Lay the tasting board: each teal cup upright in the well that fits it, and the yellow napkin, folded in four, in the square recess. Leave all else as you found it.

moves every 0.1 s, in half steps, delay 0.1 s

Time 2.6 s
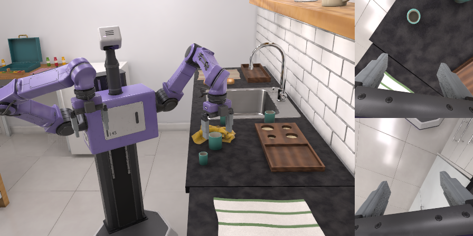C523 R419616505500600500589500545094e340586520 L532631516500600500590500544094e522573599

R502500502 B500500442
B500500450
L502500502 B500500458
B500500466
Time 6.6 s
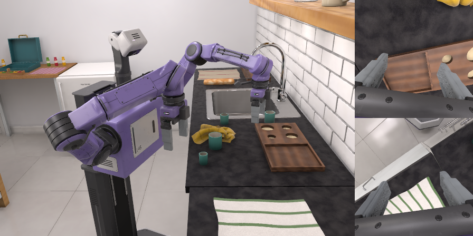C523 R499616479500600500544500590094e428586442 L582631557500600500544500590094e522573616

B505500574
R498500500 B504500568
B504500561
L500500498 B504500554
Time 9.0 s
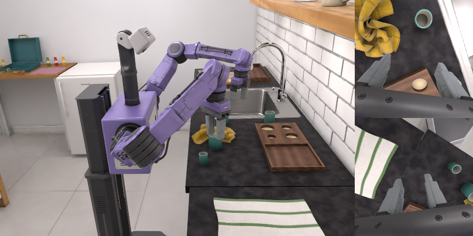C523 R530621492500600501438499578040e476598438 L571636617494599509573498569084e502578652

R503524419498386500500e471542473 L474524535519614506500
R501526419500386500500e463534476 L476524535519614504500
R501524419500386500500e461530478 L476524535518614502500
R501526419500386500500e462530480 L477524533518614500500
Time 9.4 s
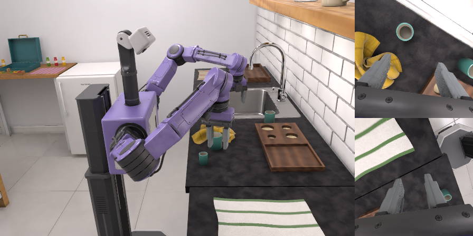C523 R531625480500600500405500531040e472606434 L568640622499598520599497516084e501582660

R503524419500386498500e466532482 L479524532518614498500
R503526419498386498500e468532483 L479524530518614496500
R503526419498386498500e470532485 L481524528517614492500
R502524423498390500500e472530487 L481522526515614490500
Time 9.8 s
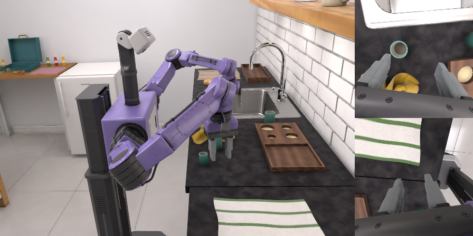C523 R531629468500600501404500473040e466611431 L564644627514596525591497458084e497590671

R502518441500418500500 L481522524515614488500
R500510466500450500500 L481522524513614487500
L480524522512614485500
L480522520510608485500
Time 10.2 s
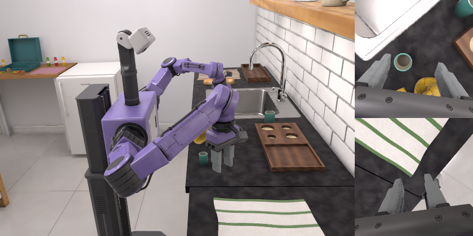C523 R531631459500600501423500437040e463615429 L562647630533593518552498415084e491603683

R500500500 L484516516509582489500
hold
hold
hold
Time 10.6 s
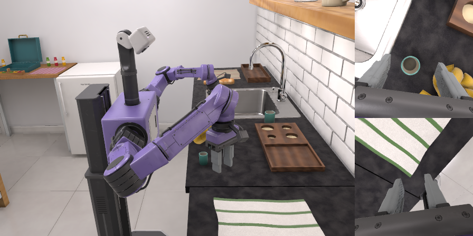C523 R531631460500600500424500435040e463615429 L559649633543590505513499401084e481617691

hold
hold
L500500502500500500500
L500500500
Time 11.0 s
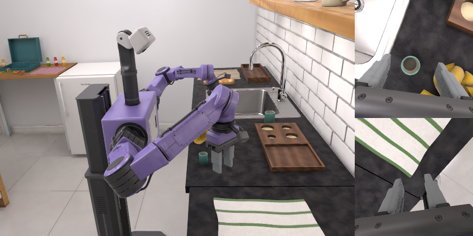C523 R531631459500600500424500435040e463615429 L559649633543590505512500401084e481617691

L500516500500500500482
L500542502
L500566504
L501576506
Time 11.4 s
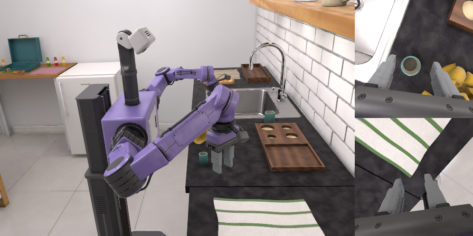C523 R531631459500600500424500435040e463615429 L559652633543590505512500401066e480618691

L499570506
L498554504
L498536502
hold
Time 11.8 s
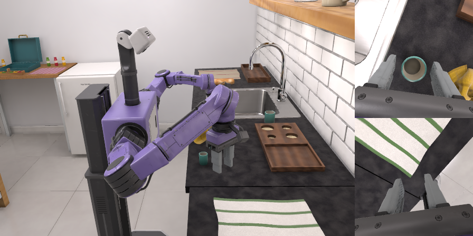C523 R531631459500600500424500435040e463615429 L559662634543590505512500401066e479622692

L500508500
hold
L500500500500500500460
L500500500500500500460
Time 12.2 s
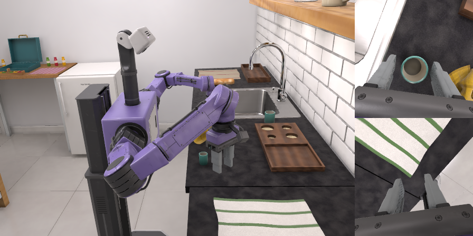C523 R531631459500600500424500435040e463615429 L559664634543590505512500401065e479623692

L500500500500500500460
L500500500500500500490
L500474500500500500490
L500430500500500500490
L508392495
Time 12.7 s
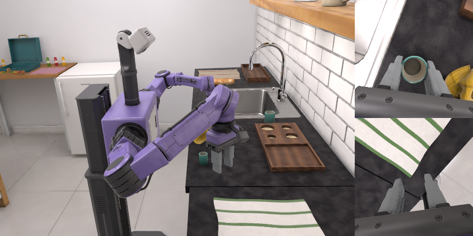C523 R531631459500600500424500435040e463615429 L559664634543590505511500401043e479623692

L521376488500502500500
L543392473500506500500
L576420455500510500500e568426456
L604452440500514500500
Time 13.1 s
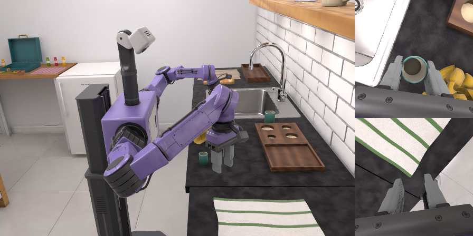C523 R531631459500600500424500435040e463615429 L561648632543590505511500401043e482615690

L625476428500516498500
L636490421500518498500
L642496418500518496500
L644500416500518498500
